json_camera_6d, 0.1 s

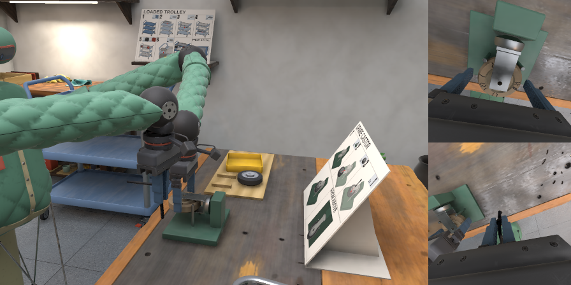R -121 123 850, -1 95 31, -40 28 -87, 12. L -83 156 1041, -2 95 31, -23 30 -93, 110. Camera 557, 1 -95 -31
{"right": {"position": [-0.121, 0.123, 0.850], "rotation": [0.917, 0.131, -0.376, -0.398, 0.277, -0.874], "gripper": 0.012}, "left": {"position": [-0.083, 0.156, 1.041], "rotation": [0.972, 0.087, -0.218, -0.234, 0.297, -0.926], "gripper": 0.110}}

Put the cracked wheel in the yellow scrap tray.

{"right": {"position": [-0.122, 0.122, 0.850], "rotation": [0.918, 0.131, -0.376, -0.398, 0.278, -0.874], "gripper": 0.000}, "left": {"position": [-0.083, 0.167, 1.045], "rotation": [0.972, 0.086, -0.219, -0.235, 0.296, -0.926], "gripper": 0.110}}
